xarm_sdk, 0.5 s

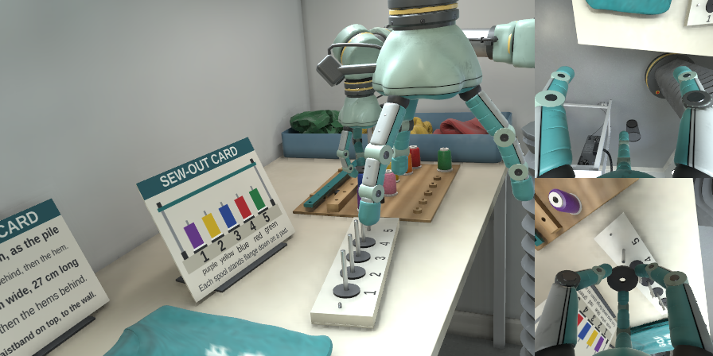R 453 -274 164, 0 0 -100, 4 100 0, 39, tips 0 -28 146, 22 13 146, -26 14 146. L 554 319 322, 0 0 -100, 0 -100 0, 142, tips 0 82 147, 71 -41 147, -71 -41 147. Camera 753 822 506, -9 -95 -29, -99 12 -11
right.set_servo_cartesian([453.0, -273.6, 163.7, 180.0, 0.0, 177.7])
right.set_gripper_position(235)
right.move_thumb(0.0, -27.7, 146.2)
right.move_index(22.4, 13.3, 146.4)
right.move_middle(-25.8, 13.7, 146.1)
left.set_servo_cartesian([553.8, 318.8, 321.6, 180.0, 0.1, 0.1])
left.set_gripper_position(850)
left.move_thumb(0.0, 82.0, 146.6)
left.move_index(71.1, -41.0, 146.5)
left.move_middle(-71.1, -41.1, 146.5)

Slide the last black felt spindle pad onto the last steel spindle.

right.set_servo_cartesian([450.5, -273.4, 120.2, 179.9, 0.0, 177.7])
right.set_gripper_position(148)
right.move_thumb(0.0, -23.3, 144.7)
right.move_index(16.8, 9.9, 144.2)
right.move_middle(-19.1, 9.5, 143.9)
left.set_servo_cartesian([553.9, 318.9, 321.3, 180.0, 0.1, 0.1])
